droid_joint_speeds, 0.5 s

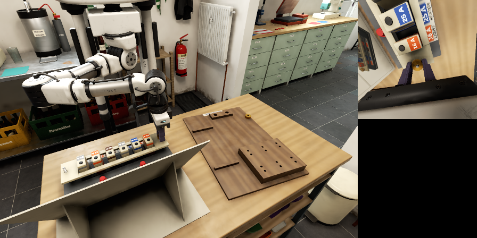R joints 55 89 -86 132 92 -93 166, 592 69 91, 0 0 -100, -100 -2 0, 26. Torso joints 671. Base. Camera 1137 -43 579, -76 26 -60, 33 94 -1

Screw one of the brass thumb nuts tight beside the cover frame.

[0.00, 0.00, 0.00, 0.00, 0.00, 0.00, 0.01, 0.62, 0.000, 0.000, 0.000, 0.000]
